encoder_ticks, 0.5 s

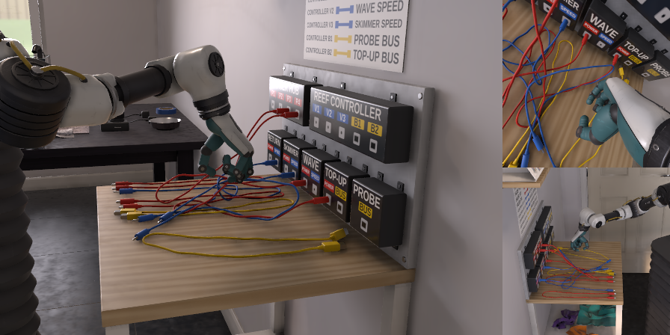R joints -5 56 111 43 -85 56, 381 -453 91, -23 23 -94, 75 -57 -33, 13, tips 17 27 106, 18 67 108, 7 44 74, -10 40 66, -22 39 60. Torso joints 402. Base. Camera -252 -1156 373, 69 68 -26, 70 -71 1
1995,2685,3314,2532,1085,2683,13,17,27,106,18,67,108,7,44,74,-10,40,66,-22,39,60,402,0,0,2048

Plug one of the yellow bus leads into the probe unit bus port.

2050,2675,3244,2816,1119,2213,14,17,27,106,18,67,108,7,44,74,-10,41,66,-21,39,59,402,0,0,2048
